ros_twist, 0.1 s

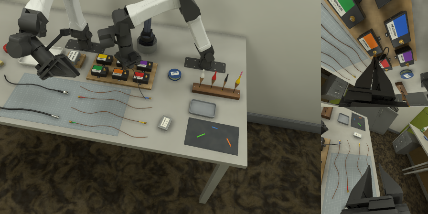R 421 -170 215, 39 77 -51, 81 -2 58, 24. L 226 -52 74, 13 13 -98, -76 65 -1, 3. Camera 1002 211 928, -57 -7 -82, -18 98 4

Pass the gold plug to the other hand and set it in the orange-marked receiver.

right_twist: {linear: {x: 0.000, y: 0.000, z: 0.000}, angular: {x: 0.00, y: 0.00, z: 0.00}}
right_gripper: {position: 0.024}
left_twist: {linear: {x: 0.005, y: -0.009, z: -0.003}, angular: {x: -0.03, y: -0.01, z: 0.00}}
left_gripper: {position: 0.000}
